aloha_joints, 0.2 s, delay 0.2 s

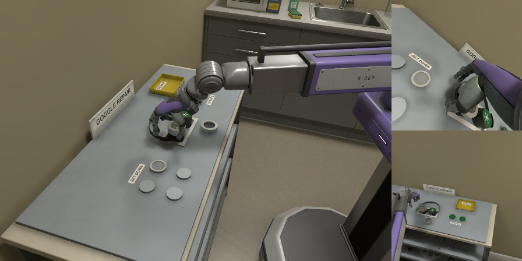R joints -6 86 119 -16 -52 28, 757 51 924, 0 1 -100, 96 -27 0, 57, tips 15 12 122, 24 83 123, 6 84 123, -9 32 78, -18 33 70. Torso joints 663. Base. Camera 686 752 1467, -2 -80 -60, -100 -2 5
[-0.107, 1.508, 0.119, -0.278, -0.913, 0.484, 0.61, 0.015, 0.012, 0.122, 0.024, 0.083, 0.123, 0.006, 0.084, 0.123, -0.009, 0.032, 0.078, -0.018, 0.033, 0.070, 0.663, 0.000, 0.000, 0.000]

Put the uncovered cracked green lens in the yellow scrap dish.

[0.059, 1.511, 0.089, -0.161, -0.882, 0.277, 0.61, 0.015, 0.012, 0.122, 0.024, 0.083, 0.123, 0.006, 0.084, 0.123, -0.009, 0.031, 0.077, -0.018, 0.033, 0.071, 0.663, 0.000, 0.000, 0.000]
